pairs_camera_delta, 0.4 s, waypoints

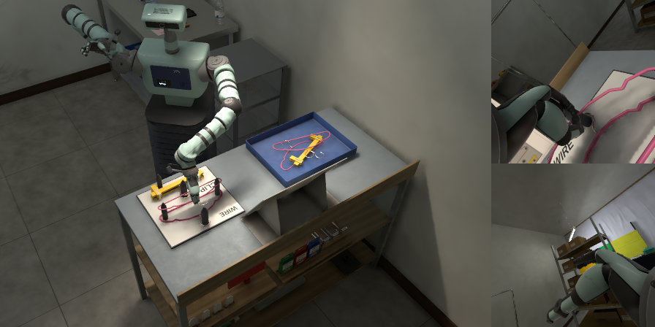R -571 -422 1772, 48 66 -58, -73 -7 -68, 81, tips 13 -10 103, 18 89 104, 3 90 105. L -211 156 1869, 0 74 68, -41 -62 67, 0, tips 15 -32 90, 16 -43 92, 5 -37 53. Base. Camera 2349, 2 -72 -69

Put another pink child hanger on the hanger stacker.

R: position x=+0 y=+0 z=+0 | L: position x=+3 y=+43 z=+35 rotation rx=-0.1 ry=+0.0 rz=+0.1 thumb thumb_x=+0 thumb_y=-5 thumb_z=-2 index index_x=+1 index_y=+5 index_z=-3 middle middle_x=+0 middle_y=+0 middle_z=+1 | base forward=+0 left=+0 turn_left=+0.0
